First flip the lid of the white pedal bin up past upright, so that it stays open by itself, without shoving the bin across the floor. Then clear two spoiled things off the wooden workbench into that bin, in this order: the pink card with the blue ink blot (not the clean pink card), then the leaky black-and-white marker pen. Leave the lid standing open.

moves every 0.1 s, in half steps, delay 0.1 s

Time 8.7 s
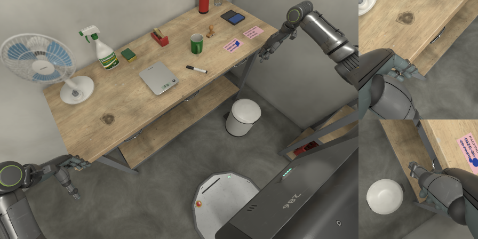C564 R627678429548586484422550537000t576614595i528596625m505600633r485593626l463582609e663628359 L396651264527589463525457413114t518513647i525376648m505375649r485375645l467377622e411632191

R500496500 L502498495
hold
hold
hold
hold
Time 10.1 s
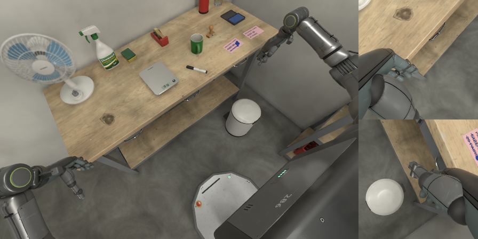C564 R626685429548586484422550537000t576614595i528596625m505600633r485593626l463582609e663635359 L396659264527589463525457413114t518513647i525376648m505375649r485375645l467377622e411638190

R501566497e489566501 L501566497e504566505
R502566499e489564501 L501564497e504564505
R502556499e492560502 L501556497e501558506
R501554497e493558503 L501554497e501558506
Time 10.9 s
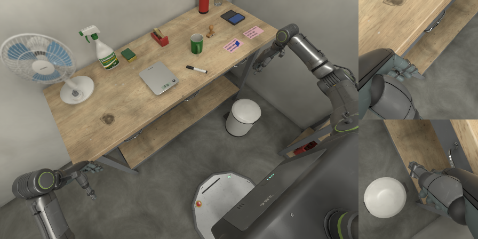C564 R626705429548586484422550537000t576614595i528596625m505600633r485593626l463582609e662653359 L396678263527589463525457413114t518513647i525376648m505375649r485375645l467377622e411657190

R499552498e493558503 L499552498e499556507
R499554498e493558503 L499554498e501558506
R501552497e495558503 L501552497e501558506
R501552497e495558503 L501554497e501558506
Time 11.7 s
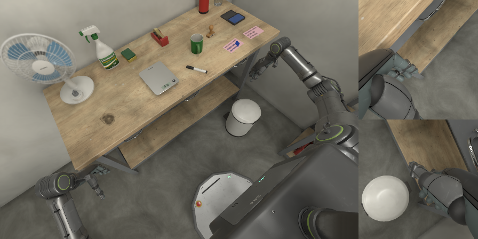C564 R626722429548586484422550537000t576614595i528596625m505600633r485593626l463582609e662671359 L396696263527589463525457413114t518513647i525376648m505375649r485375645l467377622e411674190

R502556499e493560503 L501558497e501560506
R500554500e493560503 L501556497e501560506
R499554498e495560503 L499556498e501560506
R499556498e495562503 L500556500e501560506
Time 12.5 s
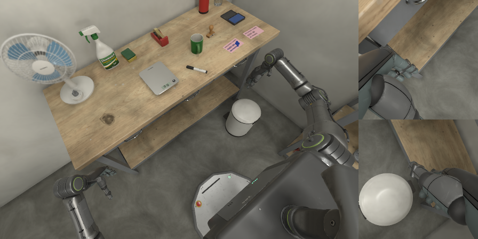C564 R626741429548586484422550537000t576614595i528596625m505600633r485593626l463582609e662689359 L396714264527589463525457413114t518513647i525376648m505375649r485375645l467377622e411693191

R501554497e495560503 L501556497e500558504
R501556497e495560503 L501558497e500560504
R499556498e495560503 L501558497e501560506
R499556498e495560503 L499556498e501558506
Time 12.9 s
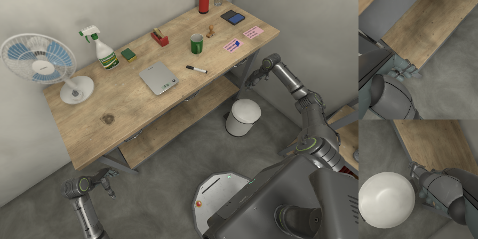C564 R626750429548586484422550537000t576614595i528596625m505600633r485593626l463582609e662698359 L396723263527589463525457413114t518513647i525376648m505375649r485375645l467377622e411702190

R500554500e495558503 L499554498e501558506
R502552499e495558503 L499552498e500556504
R502552499e495558503 L501552497e500556504
R501554497e495558503 L501554497e500558504
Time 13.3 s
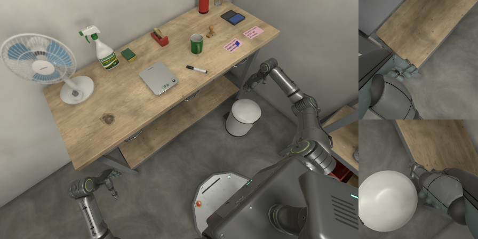C564 R626758429548586484422550537000t576614595i528596625m505600633r485593626l463582609e662707359 L396732263527589463525457413114t518513647i525376648m505375649r485375645l467377622e411711191

R499554498e495560503 L502556499e501560506
R499556498e495560503 L502558499e501560506
R499554498e495558503 L502556499e501560506
R501552497e495556503 L499552498e500556504
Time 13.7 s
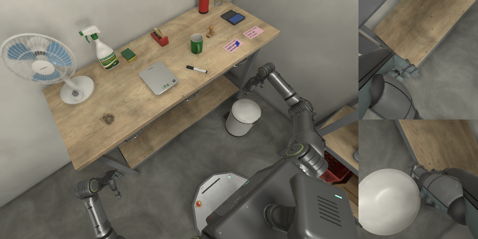C564 R626767429548586484422550537000t576614595i528596625m505600633r485593626l463582609e662716359 L396741263527589463525457413114t518513647i525376648m505375649r485375645l467377622e411720191

R501546497e497554504 L499546498e498552505
R502540499e498550505 L499540498e496548506
R500530500e498542505 L501532497e496540506
R500522500e495530504 L501524497e498530505
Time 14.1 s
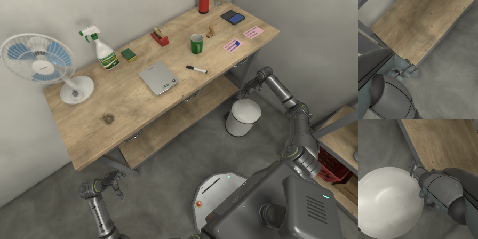C564 R626775429548586484422550537000t576614595i528596625m505600633r485593626l463582609e662725359 L396749263527589463525457413114t518513647i525376648m505375649r485375645l467377622e411728191

L501514497
R501506497
hold
hold
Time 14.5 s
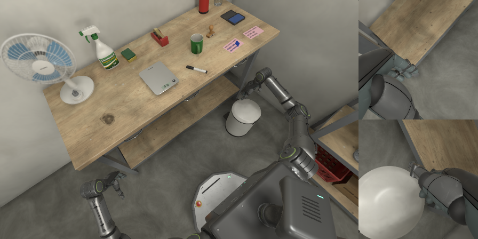C564 R626777429548586484422550537000t576614595i528596625m505600633r485593626l463582609e663728359 L396751263526589463525457413114t518513647i525376648m505375649r485375645l467377622e411731191

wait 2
L500502500
R500508500e495514503 L500510500e501514506
R500526500e495532503 L500528500e500532504
R499546498e495550503 L501546497e500550504
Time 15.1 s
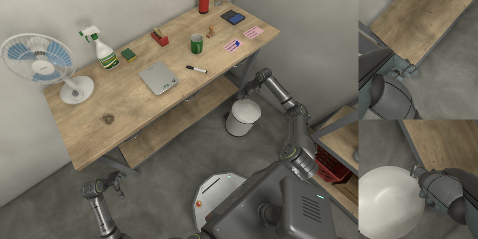C564 R626778429548586484422550537000t576614595i528596625m505600633r485593626l463582609e663728359 L396751263527589463525457413114t518513647i525376648m505375649r485375645l467377622e411732191

R499558498e494560501 L501558497e502560504
R501558497e494562501 L501560497e502562504
R502550499e496556502 L499552498e500556504
R502532499 L499534498
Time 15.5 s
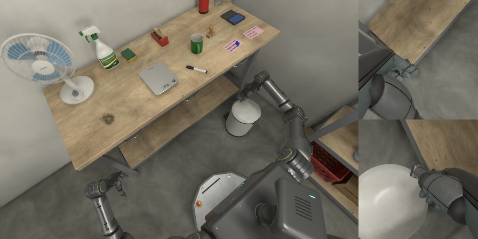C564 R626786429548586484422550537000t576614595i528596625m505600633r485593626l463582609e662736359 L396759263527589463525457413114t518513647i525376648m505375649r485375645l467377622e411740191

hold
hold
hold
hold
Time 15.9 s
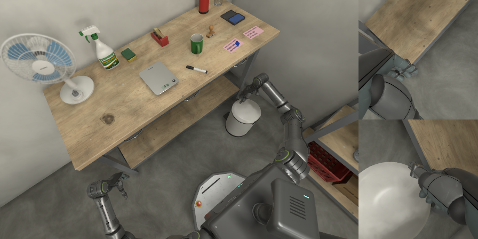C564 R626790429548586484422550537000t576614595i528596625m505600633r485593626l463582609e663741359 L396764263526589463525457413114t518513647i525376648m505375649r485375645l467377622e411744191

R487516515
R474532534
R457552558
R446564572502502499500
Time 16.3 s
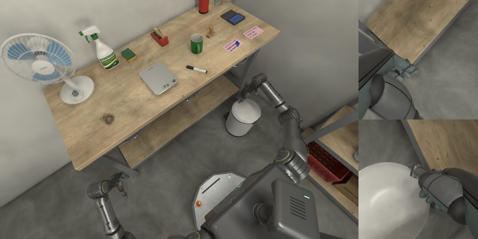C564 R624793432547587484422550537000t576614595i528596625m505600633r485593626l463582609e659742360 L396764263526589463525457413114t518513647i525376648m505375649r485375645l467377622e411744191

R441570581
R441572581
R448576571
R456582556
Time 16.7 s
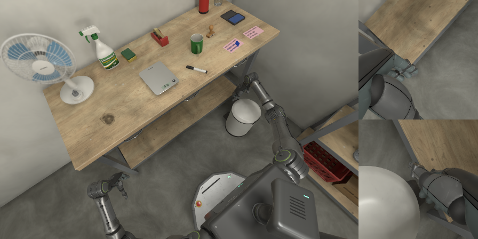C564 R616804445547586483422550538000t576614595i528596625m505600633r485593626l463582609e640745368 L396764263526589463525457413114t518513647i525376648m505375649r485375645l467377622e411744191

R471588536
R483590519
R497584504 L502498499
R506576493
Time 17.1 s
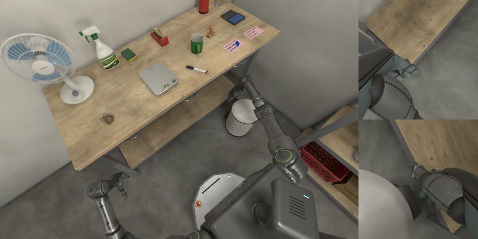C564 R611818451548586483422550538000t576614595i528596625m505600633r485593626l463582609e624743373 L396764263526589463525457413114t518513647i525376648m505375649r485375645l467377622e411744191

R514552482
R520530473
R521510470
R518500474
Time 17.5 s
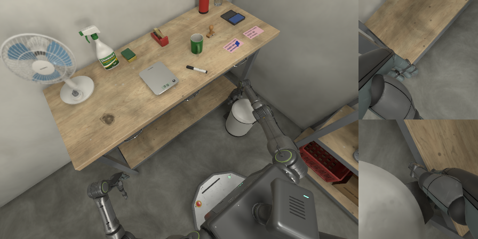C564 R613827449548586484422550538000t576614595i528596625m505600633r485593626l463582609e622745372 L396764263527589463525457413114t518513647i525376648m505375649r485375645l467377622e411744191

R511488481
R506476490
R503460496498500501500
R502448499496498502500
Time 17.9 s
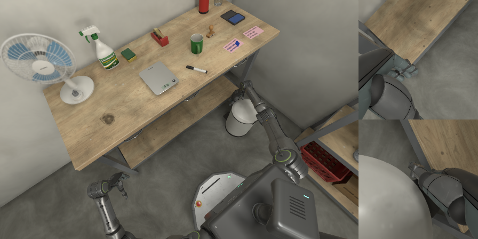C564 R615825446548586484422550538000t576614595i528596625m505600633r485593626l463582609e628750368 L396764263527589463525457413114t518513647i525376648m505375649r485375645l467377622e411744191

R505434497495494503500
R508424494493492503500
R513408490489492505500
R518394482486490504500
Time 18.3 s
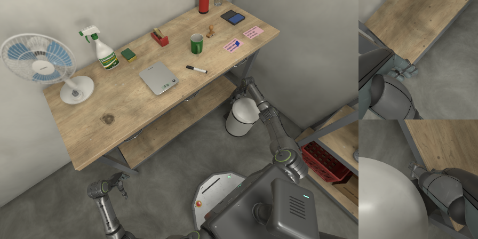C564 R615815446547587483420550534000t576614595i528597625m505600633r485593626l463582609e632747369 L396764264527589463525457413114t518513647i525376648m505375649r485375645l467377622e411744191

R524382475485490505500i500498500
R530376466483488506500
R538376458483488506500
R543380451483486506500
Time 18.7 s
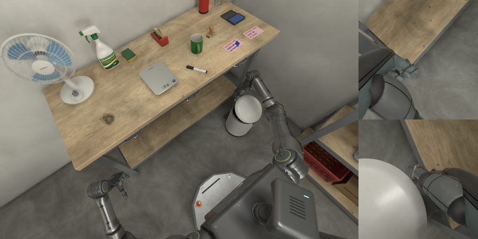C564 R619797442546587480417550525000t576614595i528596625m505600633r485593626l463582609e639742370 L396764263527589463525457413114t518513647i525376648m505375649r485375645l467377622e411744191

R550386443482486504500i500498499
R553392435482486504500
R561400427479488503500
R564406421479488503500
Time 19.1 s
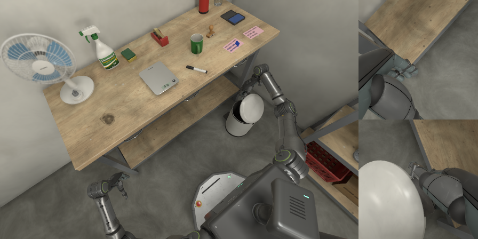C564 R626780433545586476414549514000t576614595i527596624m505600633r485593626l463582609e651734369 L396764263527589463525457413114t518513647i525376648m505375649r485375645l467377622e411744191

R570416414479488503500
R572426408481488502500
R574438405481488502500i500498501
R575448402481488502500
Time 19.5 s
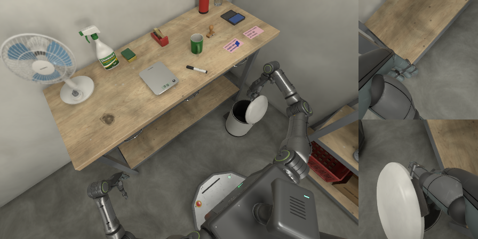C564 R637767420546584471413549503000t576614595i527595624m505600633r485593626l463582609e666726365 L396764264527589463525457413114t518513647i525376648m505375649r485375645l467377622e411744191

R570462409482488504500
R562472417484490503500
R551482431487492502500i500500499
R543488442489494501500
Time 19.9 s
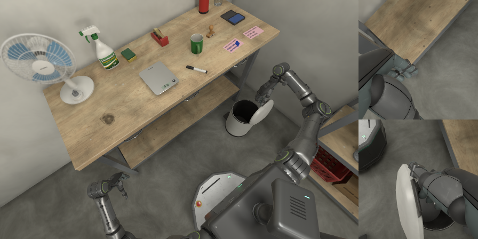C564 R647761406547582467412547493000t576614595i527594625m505600633r485593626l463582609e681715357 L396764263527589463525457413114t518513647i525376648m505375649r485375645l467377622e411744191

R535494452492496502500i500501500
R528496462492498502500
R518498474i500501500
Ri500501500
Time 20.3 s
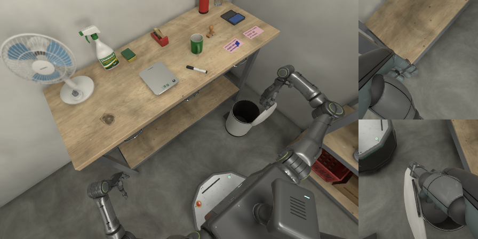C564 R653760398547581465412547488000t576614595i527595625m505600633r485593626l463582609e689708351 L396764263527589463525457413114t518513647i525376648m505375649r485375645l467377622e411744191

hold
hold
hold
hold
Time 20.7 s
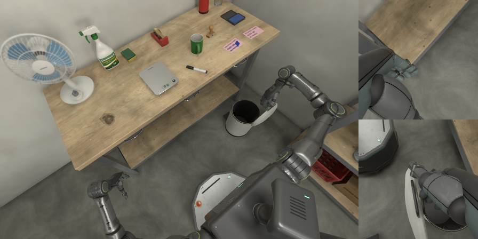C564 R654760397547580464412546488000t576614595i527595625m505600633r485593626l463582609e690707350 L396764264527589463525457413114t518513647i525376648m505375649r485375645l467377622e411744191

hold
R491492513
R478484528
R470480539
R470480539
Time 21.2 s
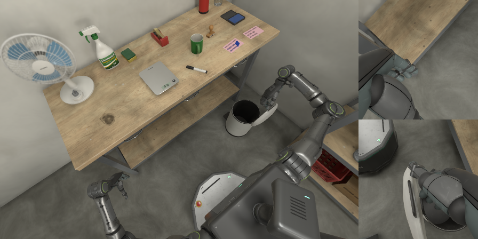C564 R653759399547580464412546488000t576614595i527595625m505600633r485593626l463582609e688708352 L396764263526589463525457413114t518513647i525376648m505375649r485375645l467377622e411744191

R479486526
hold
hold
hold
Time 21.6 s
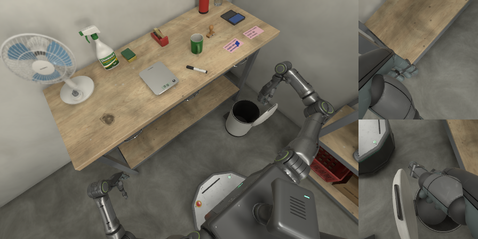C564 R649757404547580464412546488000t576614595i527596625m505600633r485593626l463582609e682713356 L396764264526589463525457413114t518513647i525376648m505375649r485375645l467377622e411744191

hold
R500494500 L499498498
R500488500e495496504 L499490498e499492503
R500476500e495484503 L499478498e499480503
R501460497e496468502 L501462497e500464504
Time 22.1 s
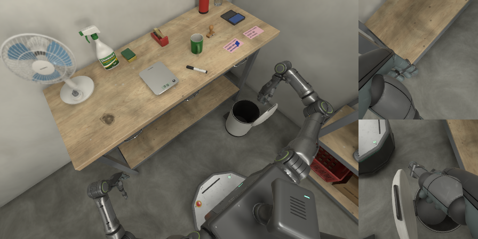C564 R649756404547580464412546488000t576614595i527596625m505600633r485593626l463582609e682713357 L396763263527589463525457413114t518513647i525376648m505375649r485375645l467377622e411744191

R501446497e496454502 L501448497e500452504
R501434497e497444504 L501436497e498442505
R501430497e497442504 L499432498e496438506
R499434498e497444504 L499434498e498440505
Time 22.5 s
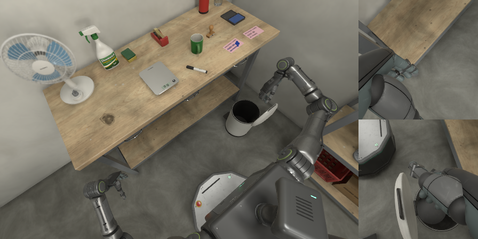C564 R649748404547580464412546488000t576614595i527596625m505600633r485593626l463582609e682706357 L396755263526589463525457413114t518513647i525376648m505375649r485375645l467377622e410737191

R499438498e496446502 L500438500e500444504
R499440498e495448503 L502440499e500444504
R499444498e495450503 L502444499e502446504
R501442497e495450503 L501444497e502446504
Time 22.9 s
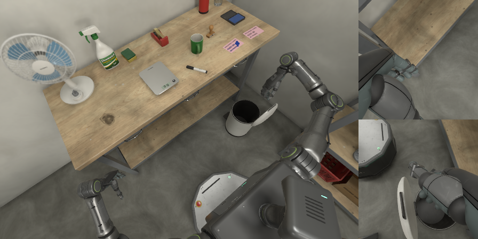C564 R649738404547580464412546488000t576614595i527596625m505600633r485593626l463582609e682696357 L396745263526589463525457413114t518513647i525376648m505375649r485375645l467377622e410727191

R501442497e496448502 L499444498e500446504
R501442497e496450502 L499444498e500446504
R501444497e496452502 L499446498e502448504
R499444498e495452503 L501446497e502448504
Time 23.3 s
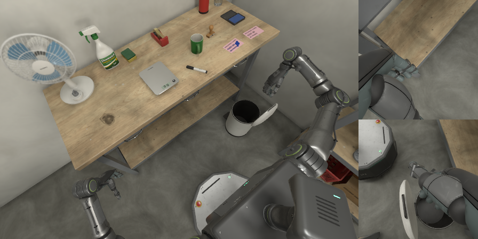C564 R649729404547580464412546488000t576614595i527596625m505600633r485593626l463582609e682687357 L396736263526589463525457413114t518513647i525376648m505375649r485375645l467377622e410719191

R499444498e495450503 L501444497e502448504
R499444498e495450503 L501444497e502446504
R501440497e496446502 L499440498e500444504
R501440497e496448502 L499442498e500444504
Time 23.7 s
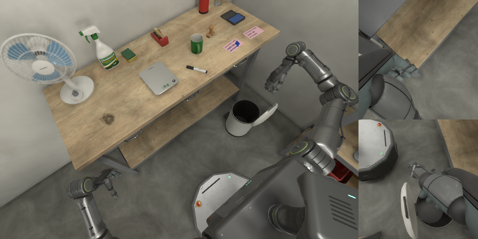C564 R649721404547580464412546488000t576614595i527596625m505600633r485593626l463582609e682679357 L396728263526589463525457413114t518513647i525376648m505375649r485375645l467377622e410710191

R501442497e496450502 L499444498e501446506
R501444497e495452503 L501446497e502448504
R501448497e495454503 L501450497e503450505
R501454497e495458503 L501456497e504454505
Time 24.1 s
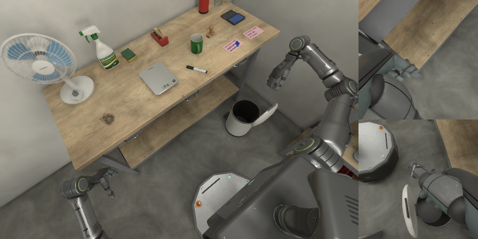C564 R649712404547580464412546488000t576614595i527596625m505600633r485593626l463582609e682670357 L396719263526589463525457413114t518513647i525376648m505375649r485375645l467377622e410701191

R499466498e494468501 L501466497e504466505
hold
R499490498
hold
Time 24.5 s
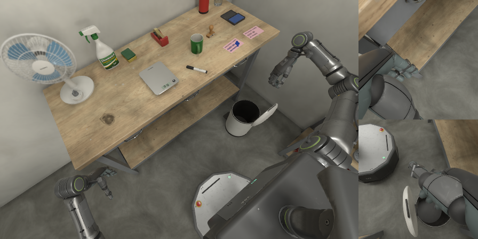C564 R649707404547581464412546488000t576614595i527596625m505600633r485593626l463582609e682664357 L396714263526589463525457413114t518513647i525376648m505375649r485375645l467377622e411695191

hold
R486486507507506501500
R469476519512514503500
R450464535520524504500
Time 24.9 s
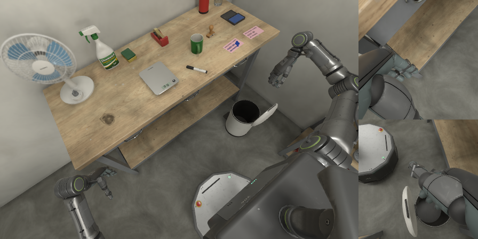C564 R648706405547581464412546490000t576614595i527596625m505600633r485593626l463582609e682663357 L396714263527589463525457413114t518513647i525376648m505375649r485375645l467377622e411694191

R437458545523532507500 L499498498
R431454551526536508500
R427452552528538509500
R428450550529538510500
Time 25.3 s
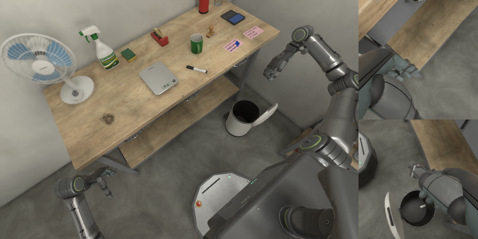C564 R638701412538586467411544510000t576614595i527596625m505600633r485593626l463582609e680661359 L396714263526589463525457413114t518513647i525376648m505375649r485375645l467377622e411694191

R428450550529538510500
R430450549530538512500
R430450549530538512500
R430452549528536513500
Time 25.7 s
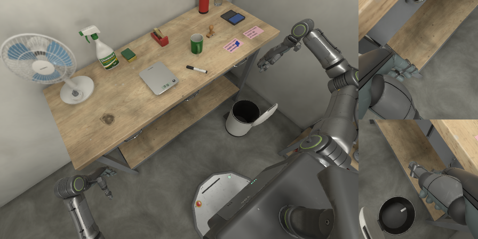C564 R626694421528593475413535535000t576614595i527596625m505600633r485593626l463582609e678658361 L396714263526589463525457413114t518513647i525376648m505375649r485375645l467377622e411694191

R430454549529536515500
R432454548529536515500
R434456547529536515500
R436456546530536517500
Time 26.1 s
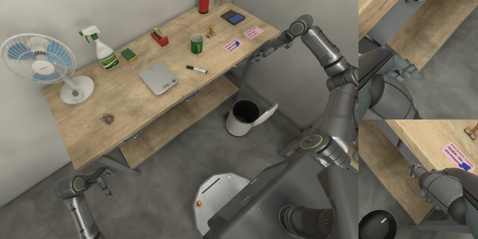C564 R614687430517597485421522557000t576614595i527596625m505600633r485593626l463582609e676656363 L396714263526589463525457413114t518513647i525376648m505375649r485375645l467377622e411694191

R436458546528536518500
R437460545529534519500
R439460544529534519500
R440464542530532521500
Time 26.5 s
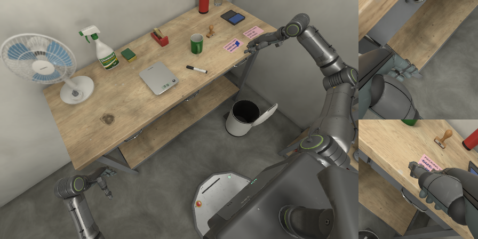C564 R604681438506600498432506573000t576614595i527596625m505600633r485593626l463582609e674657365 L396714263526589463525457413114t518513647i525376648m505375649r485375645l467377622e411694191

R441462544530532521500
R442464541528532522500
R444466540528530522500
R452472534525526519500
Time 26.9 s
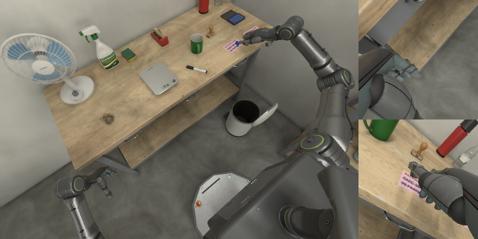C564 R594675446495599513447487584000t576614595i527596625m505600633r485593626l463582609e670661367 L396714263526589463525457413114t518513647i525376648m505375649r485375645l467377622e411694191

R462476527521520517500
R478484515
R489492505507506506500
hold
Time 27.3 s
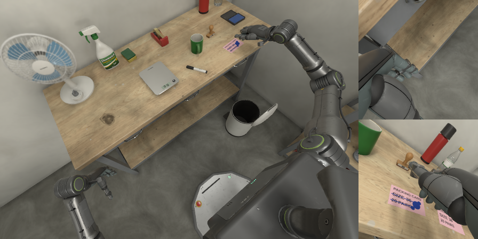C564 R588672451489597524458474587000t576614595i527596625m505600633r485593626l463582609e665666369 L396714263527589463525457413114t518513647i525376648m505375649r485375645l467377622e411694191

R499498498
hold
hold
Rt503497502i500501503
Rt514474517i500507514m501503503r500495498l500499499
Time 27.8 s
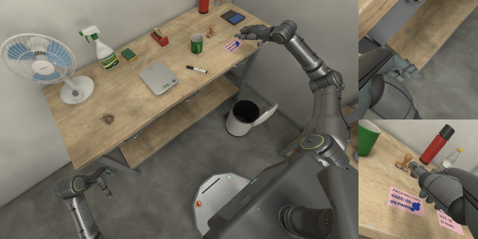C564 R587672451489596525459473587000t576614595i527596625m505600633r485593626l463582609e665666369 L396714263527589463525457413114t518513647i525376648m505375649r485375645l467377622e411694190

Rt507438539i500520522m501511510r500478493l501492497
Rt473408549i501529516m502519514r502462476l506475488
Rt432403533i501518507m501518511r503465461l510470474
Rt443437513i500505501m501509505r503480467l506476470
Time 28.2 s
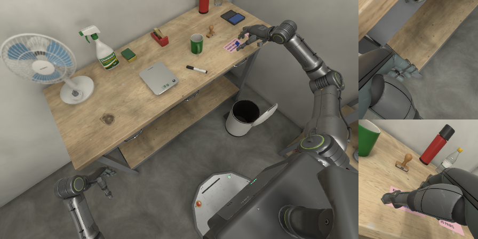C564 R587672451489596525458473587068t571535644i528624648m507617646r486560608l466563600e665666369 L396714263527589463525457413114t518513647i525376648m505375649r485375645l467377622e411694190

Rt465469498i500498501m500505502l508490478
Rt486489497r501499493l505498490
Rr500499495l503500495
R500508500505502502500
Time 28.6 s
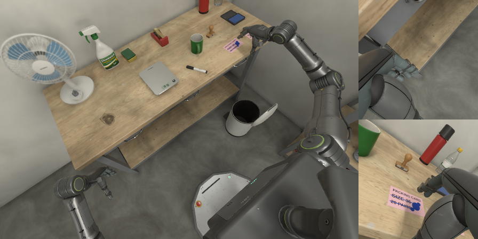C564 R587672451489596525458473587114t520488647i528624648m507625649r488549581l474546573e665666369 L396714263527589463525457413114t518513647i525376648m505375649r485375645l467377622e411694190

R496530506512502507500
R493556512523504511500
R490582520532504516500
R486592522535504517500
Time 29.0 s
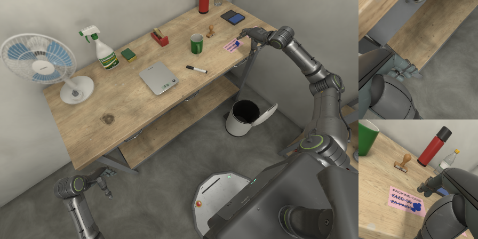C564 R586677453486594532461465585114t518487647i528624648m507625649r488548579l475547571e666670367 L396714263527589463525457413114t518513647i525376648m505375649r485375645l467377622e411694190

R485594525535504517500
R483584524527504514500
R483568521
R487550515508502503500
